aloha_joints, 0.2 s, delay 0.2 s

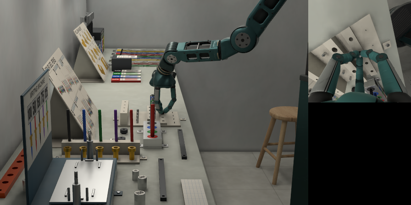R joints -44 25 58 -30 -54 -129, 461 306 36, 0 0 -100, -100 -8 0, 4, tips 0 -9 152, 10 6 152, -9 5 152. Torso joints 792. Base. Camera -1227 1226 564, 86 -45 -25, -46 -89 1
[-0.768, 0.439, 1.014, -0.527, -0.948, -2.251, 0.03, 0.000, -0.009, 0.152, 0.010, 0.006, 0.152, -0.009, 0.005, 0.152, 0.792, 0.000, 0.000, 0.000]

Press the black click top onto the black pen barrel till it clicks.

[-0.772, 0.420, 1.110, -0.503, -1.017, -2.292, 0.00, 0.000, -0.005, 0.150, 0.004, 0.003, 0.149, -0.005, 0.003, 0.149, 0.792, 0.000, 0.000, 0.000]
